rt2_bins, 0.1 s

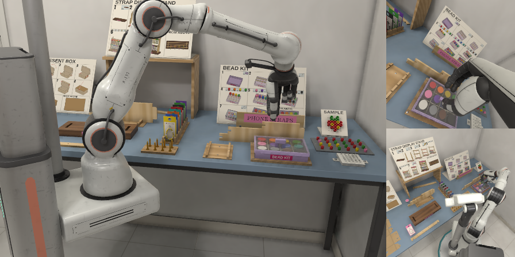R 667 -103 176, 5 1 -100, 73 68 4, 28, tips 22 41 177, 34 91 178, 9 91 178, -14 57 94, -30 55 84. Base. Camera -269 -928 543, 54 77 -34, 82 -57 1

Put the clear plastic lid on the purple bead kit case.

0 128 128 128 128 128 128 201 128 128 128 128 128 128 128 128 128 128 128 128 128 128 128 128 128 128
